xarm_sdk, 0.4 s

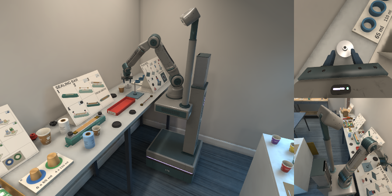R 561 27 68, 31 -46 -83, -83 -56 0, 50. Base. Camera -350 1408 694, 40 -80 -44, -89 -45 1
arm.set_servo_cartesian([561.1, 26.6, 68.2, 179.8, -33.7, -55.5])
arm.set_gripper_position(389)
base.move(0.0, 0.0, 0.0)

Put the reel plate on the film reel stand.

arm.set_servo_cartesian([566.6, 5.5, 33.6, 179.7, -33.6, -55.5])
